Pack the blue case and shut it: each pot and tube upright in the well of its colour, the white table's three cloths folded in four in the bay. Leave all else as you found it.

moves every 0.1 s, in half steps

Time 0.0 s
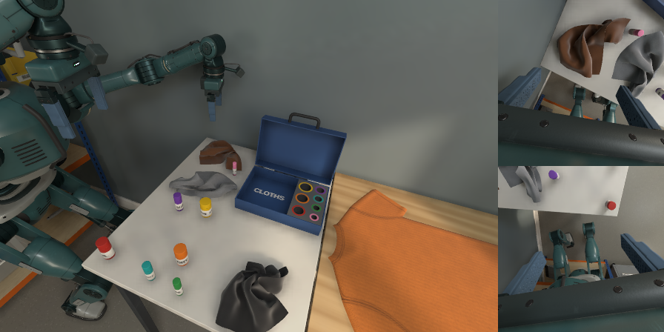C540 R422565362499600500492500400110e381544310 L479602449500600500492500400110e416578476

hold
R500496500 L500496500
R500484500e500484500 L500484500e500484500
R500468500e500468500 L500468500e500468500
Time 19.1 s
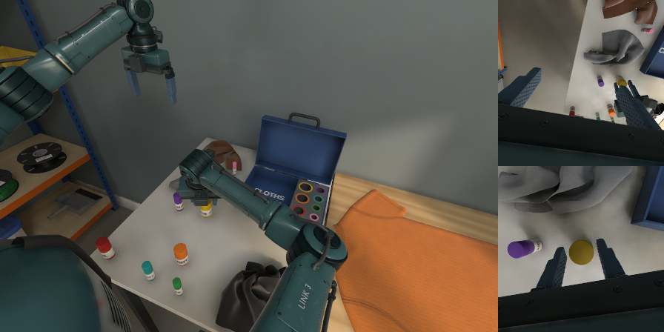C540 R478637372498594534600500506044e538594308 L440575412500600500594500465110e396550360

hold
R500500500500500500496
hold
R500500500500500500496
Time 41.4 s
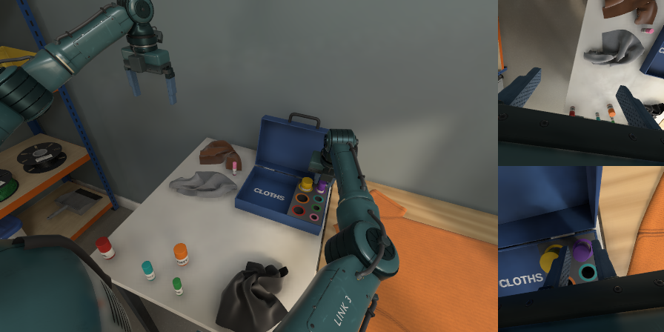C540 R571630392512594531593501464031e551582301 L440575412500600500594500465110e396550360

R495448497
R479448481498498501500
R461458462498496501500
R448474450497494500500
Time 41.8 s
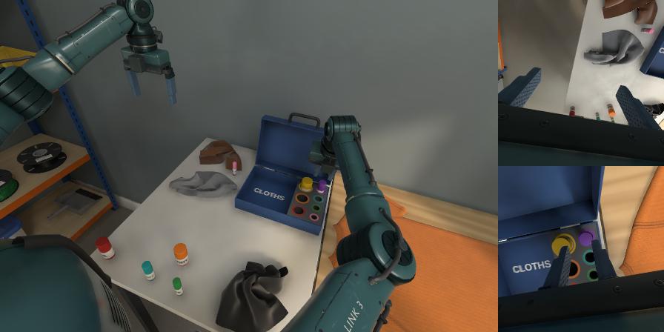C540 R566619388511594531594501465031e556580297 L440575413500600500594500465110e396550360

R441486445497492500500
R437494446497492500500
R434498446496492501500
R431498451496490501500
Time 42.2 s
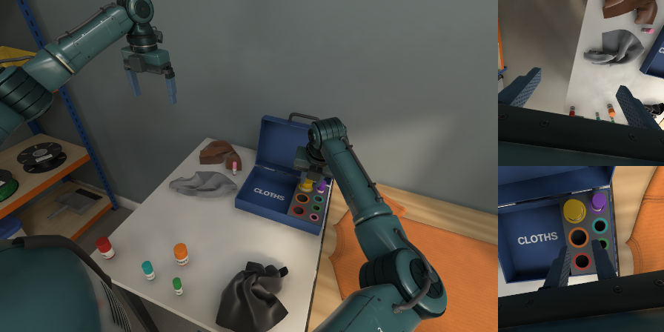C540 R553617376510595530596500471031e562583289 L440575412500600500594500465110e396550360

R429500455496486501500
R426502458497484503500
R424504459497484503500
R426502461496484501500
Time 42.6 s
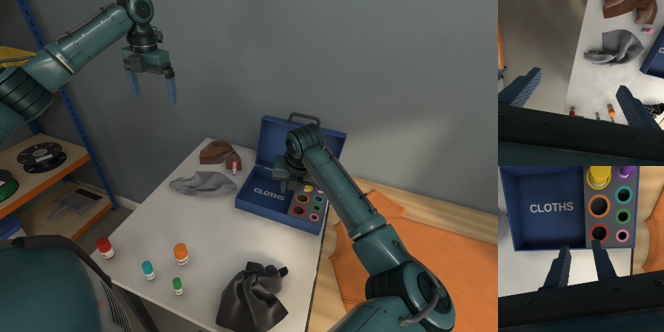C540 R539617368506595529598500480031e564585286 L440575412500600500594500465110e396550360

R425502463496484501500
R422504463497484500500
R422504463497484500500
R425502463496484501500
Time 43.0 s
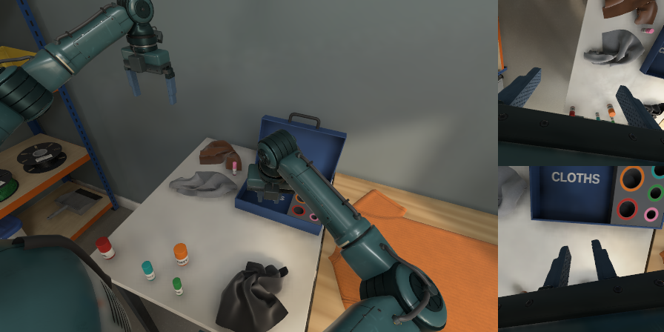C540 R521618359503596528600499493031e562587287 L440575412500600500594500465110e396550360

R425502463496484501500
R425504463497484500500
R424504462497484500500
R424502462496484501500
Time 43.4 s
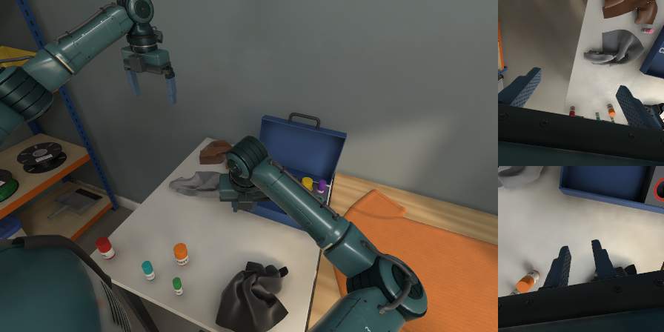C540 R505618351500597526600499505031e558589291 L440575412500600500594500465110e396550360

R425502463496484501500
R424502465497484500500e479486531
R424504462497484500500e477478532
R425502463497484500500e471482534
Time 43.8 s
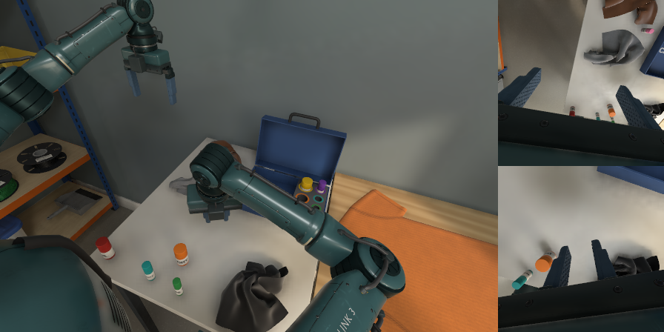C540 R488619343497597523599499517031e553587298 L440575412500600500594500465110e396550360

R425502463496484501500e470478536
R425504463497484500500e465482537
R429506465498484501500e460496533
R446522472498488501500
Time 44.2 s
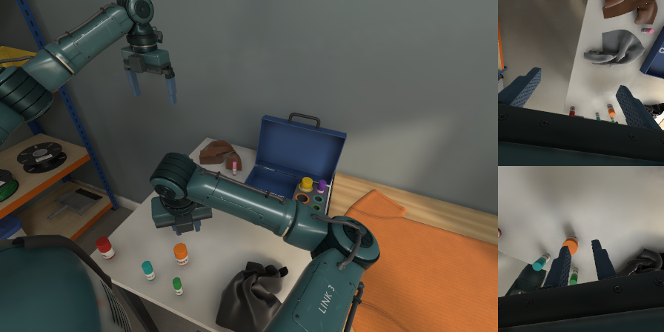C540 R472620335494598521596500528031e545585305 L440575412500600500594500465110e396550360

R467538483498494501500
R485538492
R496526498
R500512500500498500500
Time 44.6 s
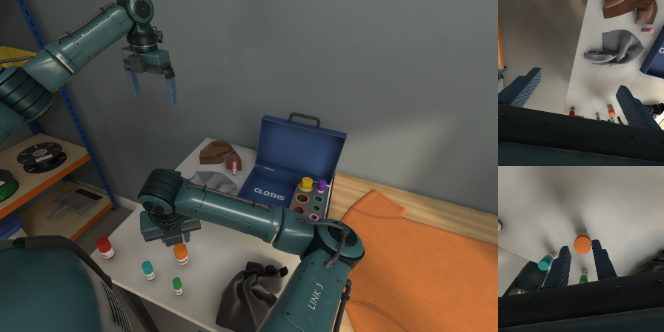C540 R468626333493598520595500531031e543589306 L440575412500600500594500465110e396550360

R501504502
hold
hold
R500502500500502500519
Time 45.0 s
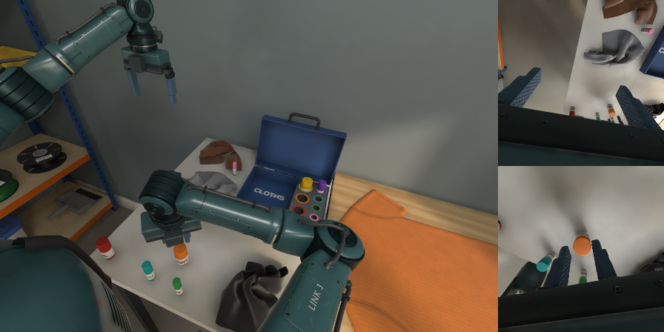C540 R468627333493598520595500531031e543589306 L440575412500600500594500465110e396550360

R500506500
R499512498
R502516499
R502520499
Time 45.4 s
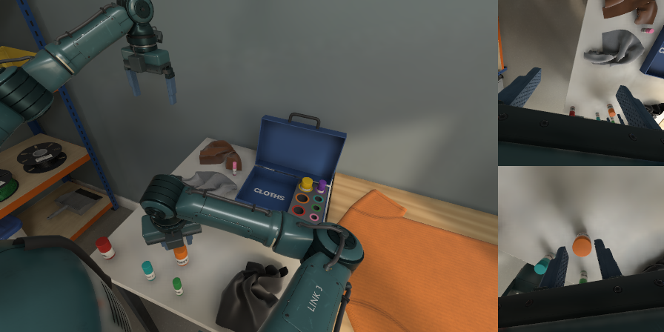C540 R468630333494598520595500531039e543590306 L440575412500600500594500465110e396550360

R500522500
R500522500
R500522500
R500520500
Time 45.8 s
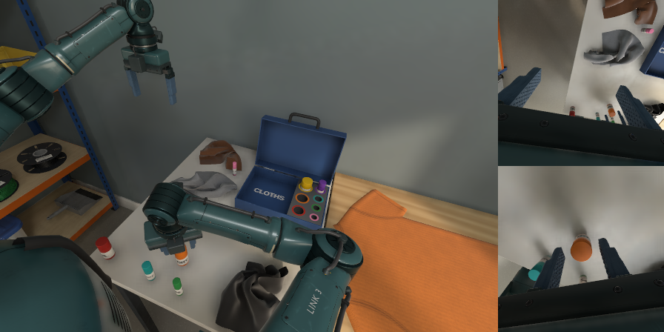C540 R468635333494598520595500531050e543593305 L440575412500600500594500465110e396550360

R500518500
R500514500
R500508500
hold
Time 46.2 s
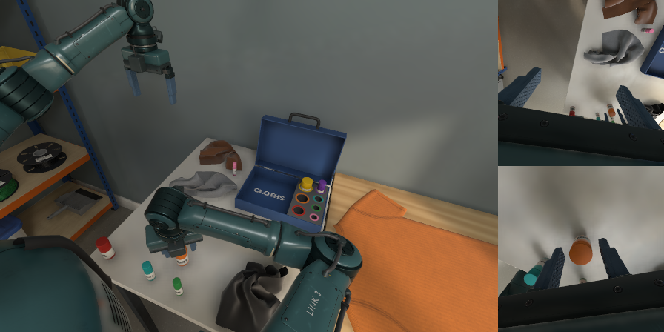C540 R468637333494598520595500531050e543594304 L440575412500600500594500465110e396550360

hold
R500500500498500501496
hold
R500500500500500500496
R499500498500500500496
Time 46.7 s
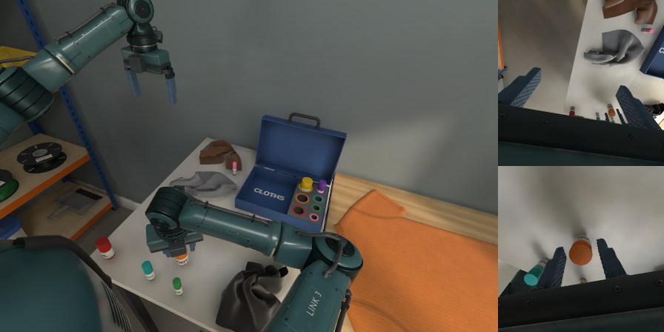C540 R468637333493598520595501531046e543594304 L440575412500600500594500465110e396550360

hold
R500500500500500500496
hold
R500500500500500500496
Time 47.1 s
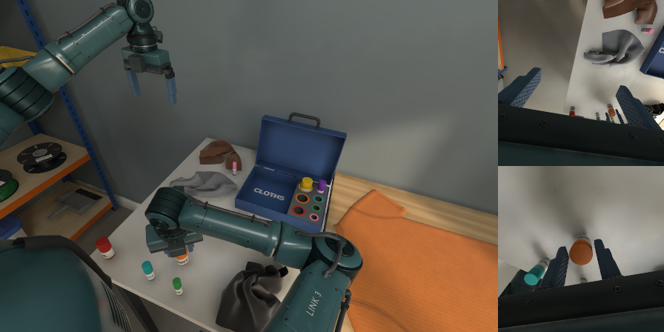C540 R468637333493598519595501531038e543594304 L440575412500600500594500465110e396550360

hold
R500500500500500500496
hold
R500500500500500500496
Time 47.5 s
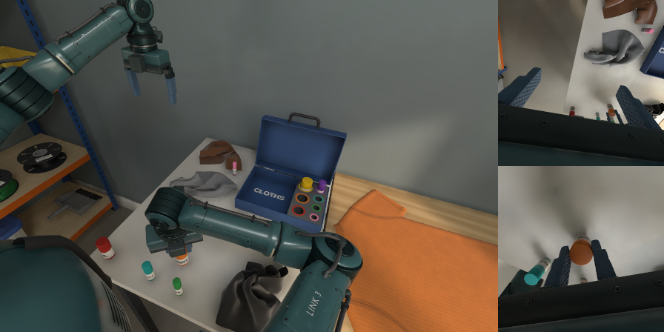C540 R468637333493598519595501531031e543594304 L440575412500600500594500465110e396550360

hold
R500500500500500500496
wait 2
R500492500
R500480500
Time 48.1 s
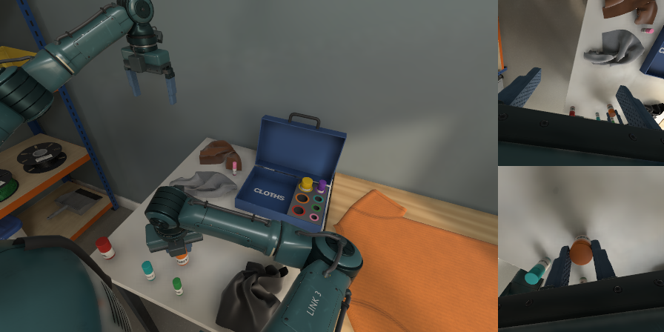C540 R468636333493598519595501531030e543594304 L440575412500600500594500465110e396550360

R500460500
R501444502
R507432505
R518430509
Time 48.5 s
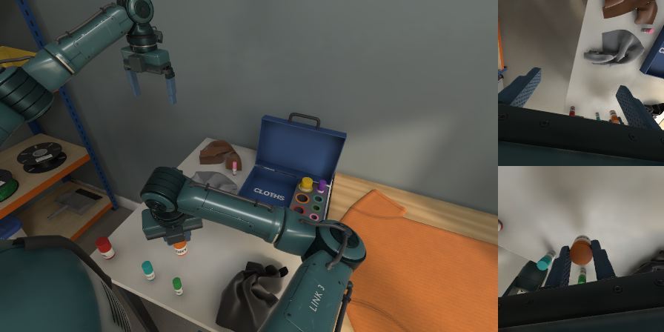C540 R469626333493598520595501531030e543589306 L440575412500600500594500465110e396550360

R539448522499508498500
R561470535499516498500
R571488542500518500500
R573496544502518499500
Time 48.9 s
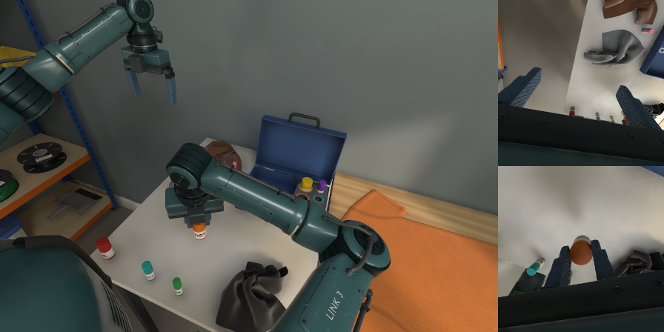C540 R482618341495598520598501521030e549584302 L440575412500600500594500465110e396550360

R573498544502518499500e535488471
R573500544502518499500
R573500541500516500500
R574500542500516500500
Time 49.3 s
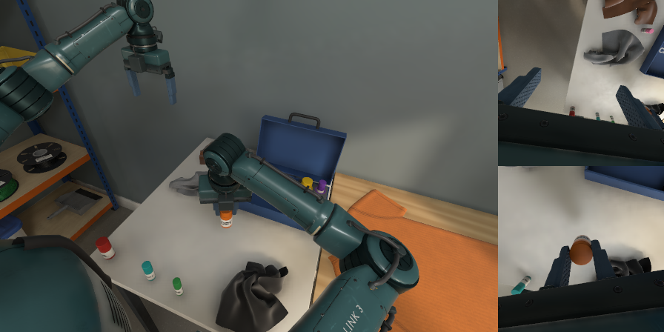C540 R498618350498598520600500508030e556582296 L440575412500600500594500465110e396550360

R573500544500518500500
R571500542502518499500
R573500541502516499500
R571498542500516500500
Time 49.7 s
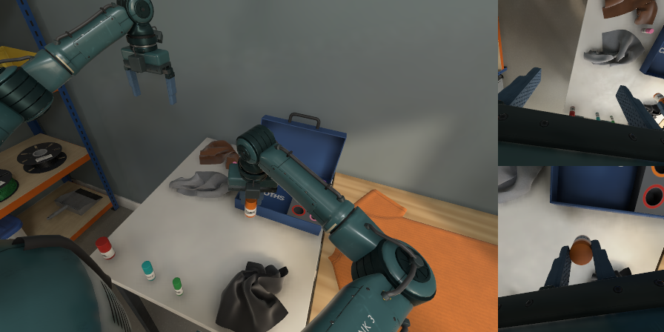C540 R511618358501598521600500497030e559582293 L440575412500600500594500465110e396550360

R573498544500518500500
R573500544502518499500
R574500542502516499500
R573498541500516500500
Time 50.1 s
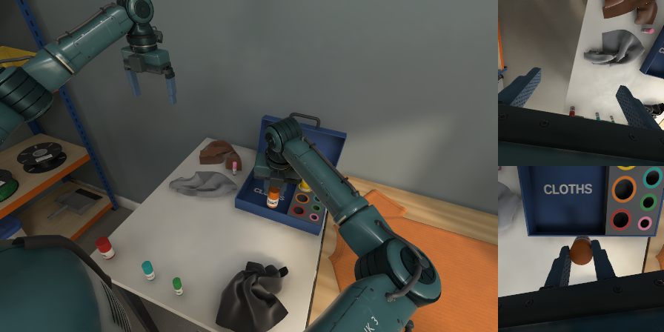C540 R529618368504598520598500483030e560581292 L440575412500600500594500465110e396550360

R571498542500516500500
R570500543502518499500e493486511
R571500542502518499500e492484512
R570500541502516499500
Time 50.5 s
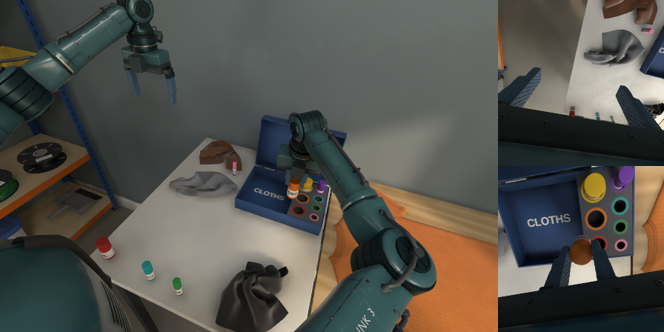C540 R543618376506598520596500471030e559578295 L440575412500600500594500465110e396550360

R562506537502514499500
R551512530500512497500
R530516517
R511518507500502500500
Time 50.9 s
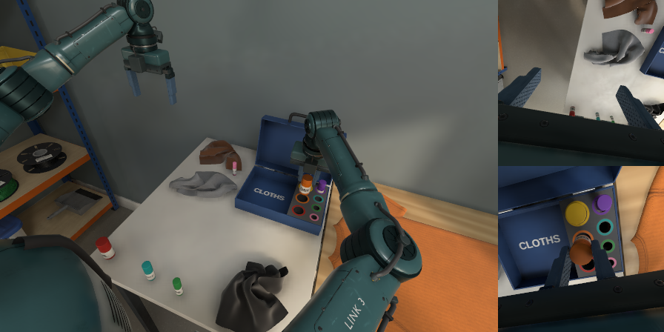C540 R554620382508598519593499464030e555577298 L440575413500600500594500465110e396550360

hold
hold
hold
R499504498
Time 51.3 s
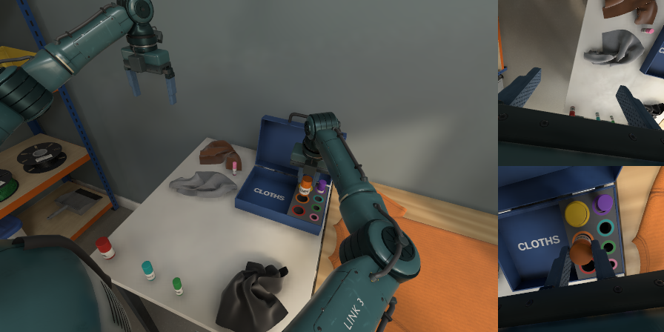C540 R554621383508598519593500464030e555578298 L440575412500600500594500465110e396550360

R499508498
R499510498
R500510500501500502500
R500512500
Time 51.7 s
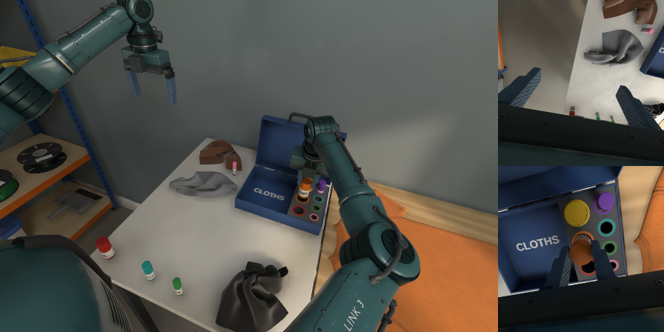C540 R554623382507598520593500464030e555579298 L440575412500600500594500465110e396550360

R499512498
R499510498
R502510499
R502512499
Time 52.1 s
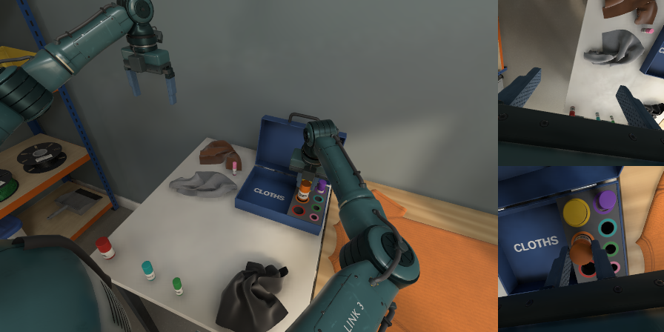C540 R554626382507598520593500464030e556580297 L440575412500600500594500465110e396550360

R500512500
R498510501
R498510501
R500512500
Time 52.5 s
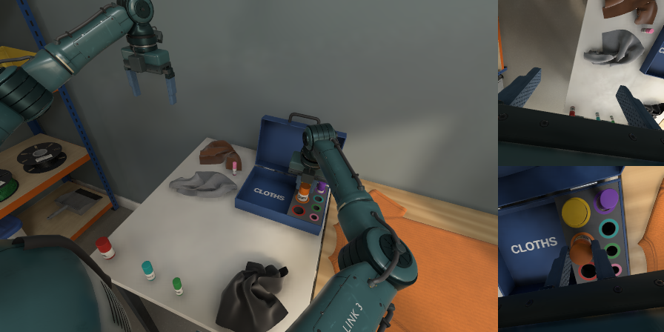C540 R554628382507598520593500464030e555581297 L440575412500600500594500465110e396550360

R500512500
R500512500
R500510500
R500510500
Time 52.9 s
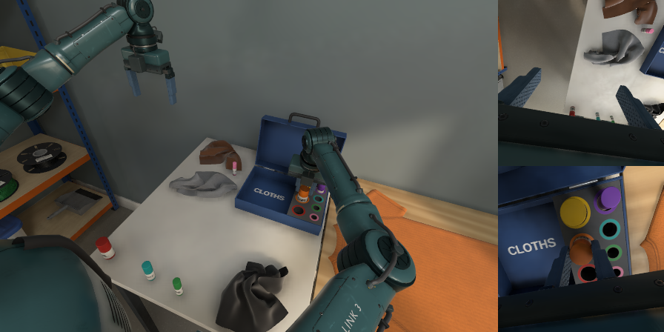C540 R554631382507598520593500464030e555583297 L440575412500600500594500465110e396550360

R500512500
R500512500
R500510500
R500510500
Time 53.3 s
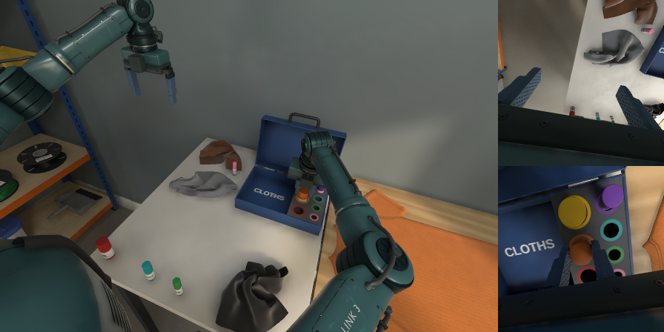C540 R554633382507598520593500464030e555584297 L440575412500600500594500465110e396550360

R500512500
R500500500
hold
hold
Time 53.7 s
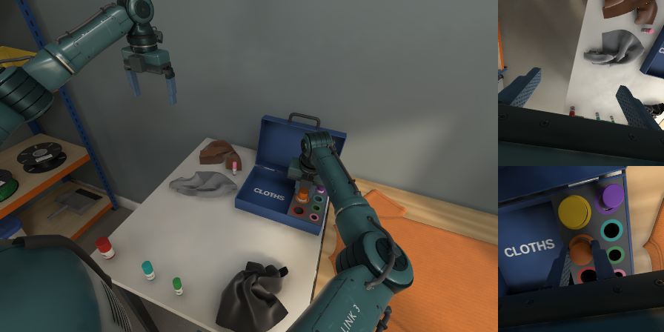C540 R554633382507598520593500464030e555584297 L440575412500600500594500465110e396550360

hold
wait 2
R500500500500500500514
R500500500500500500509
hold
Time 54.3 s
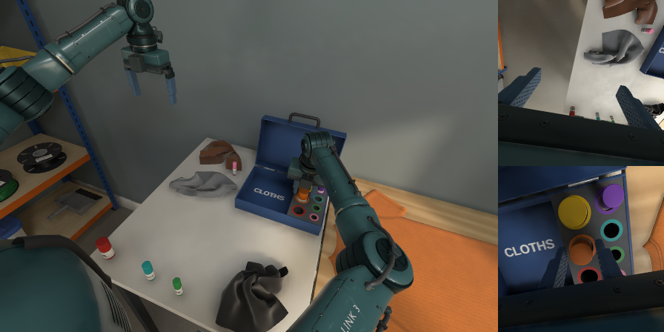C540 R554633382507598520593500464040e555584297 L440575412500600500594500465110e396550360

hold
hold
hold
R500490500
R499478498
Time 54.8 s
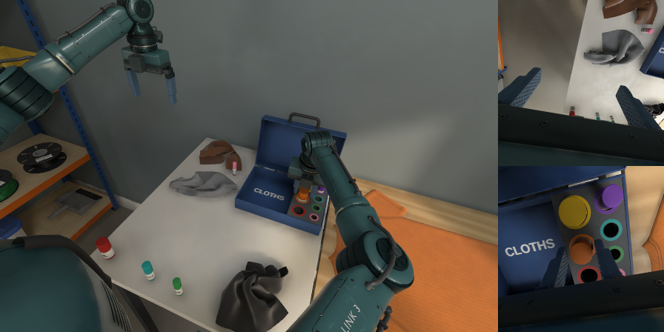C540 R554633382507598520593500464039e555584297 L440575412500600500594500465110e396550360

R499460498
R493446495
R470450483500492500500
R445464468500484500500
